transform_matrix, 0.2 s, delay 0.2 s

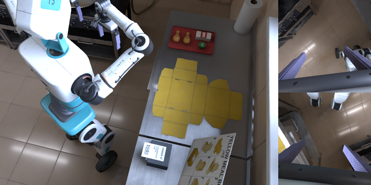R 371 22 1090, 0 0 -100, 0 100 0, 128. L 385 382 1050, 0 0 -100, 0 -100 0, 128. Base. Camera -179 -791 2185, 34 36 -87, 70 -71 -2
right matrix: -1.000 0.000 0.003 0.371 0.000 1.000 0.000 0.022 -0.003 0.000 -1.000 1.090; gripper: 0.128
left matrix: 1.000 0.001 0.003 0.385 0.001 -1.000 0.000 0.382 0.003 0.000 -1.000 1.050; gripper: 0.128
base: 0.000 0.000 0.000

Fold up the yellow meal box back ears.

right matrix: -1.000 0.000 0.000 0.372 0.000 1.000 0.000 0.022 0.000 0.000 -1.000 1.090
left matrix: 1.000 0.001 0.000 0.386 0.001 -1.000 0.000 0.382 0.000 0.000 -1.000 1.049
base: 0.115 0.000 0.000
